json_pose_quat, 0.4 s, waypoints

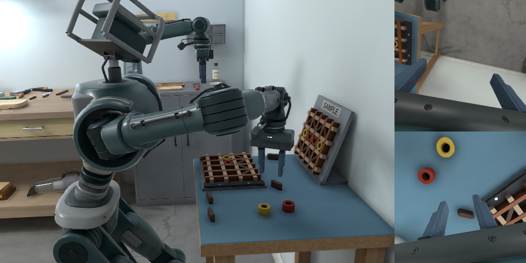R 468 -129 89, 0 0 -100, -88 48 0, 43. L 307 394 281, 0 0 -100, 0 100 0, 110. Base. Camera 235 -1035 491, 3 96 -29, 100 -4 -3
{"right": {"position": [0.468, -0.129, 0.089], "rotation": [0.001, 0.510, -0.860, -0.002], "gripper": 0.043}, "left": {"position": [0.307, 0.394, 0.281], "rotation": [0.001, -0.001, 1.000, 0.000], "gripper": 0.110}, "base": [0.000, 0.000, 0.000]}

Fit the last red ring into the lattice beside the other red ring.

{"right": {"position": [0.498, -0.196, 0.063], "rotation": [0.002, 0.552, -0.834, 0.001]}, "left": {"position": [0.307, 0.394, 0.280]}}
